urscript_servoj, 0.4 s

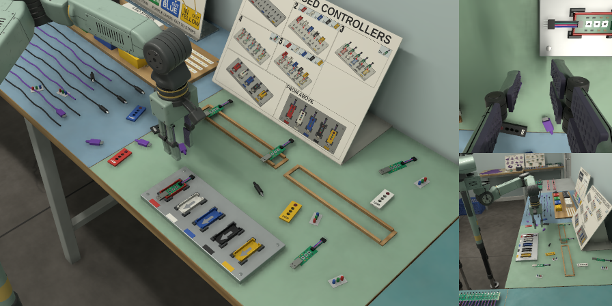R joints -13 100 85 119 82 89 8, 522 -316 66, 4 -2 -100, -91 41 -5, 33. Torso joints 604. Base. Camera -364 -806 1006, 66 28 -69, 39 -92 0
servoj([-0.2255, 1.7396, 1.4824, 2.0735, 1.4290, 1.5555, 0.1425])
rq_move(184)
set_torso([0.604])
set_base([0.000, 0.000, 0.0000])

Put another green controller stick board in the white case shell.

servoj([-0.2516, 1.6962, 1.5154, 1.7461, 1.4524, 1.5923, 0.5134])
set_base([0.000, 0.000, 0.0001])
